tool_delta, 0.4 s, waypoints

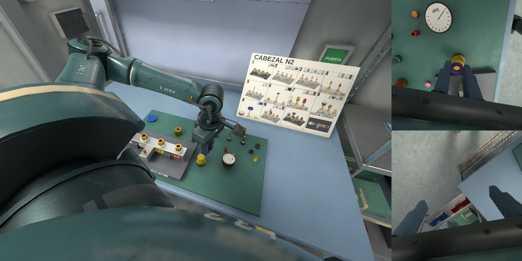R 386 233 -14, 0 100 0, -68 0 73, 110. L 39 457 355, 0 100 0, -63 0 -77, 21. Base. Head 47 46. Camera 563, 0 72 70, 100 0 0

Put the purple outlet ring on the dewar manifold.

R500500500500500500500 L383589479500500500490 B500500500
